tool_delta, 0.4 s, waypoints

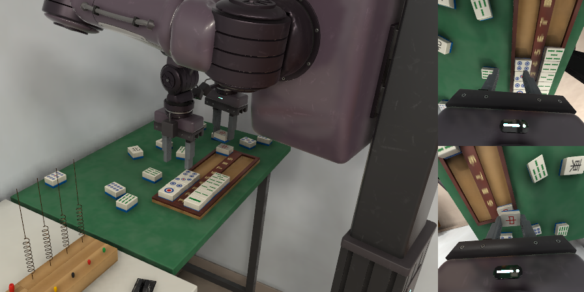R 45 501 1103, -1 100 0, -78 -1 63, 39. L -67 505 936, 1 100 0, 86 -1 -52, 52. Base. Camera 568, 3 44 90, 100 -6 0

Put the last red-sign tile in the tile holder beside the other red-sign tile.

R495426508501500481491 L477449515501500502500 B500500500
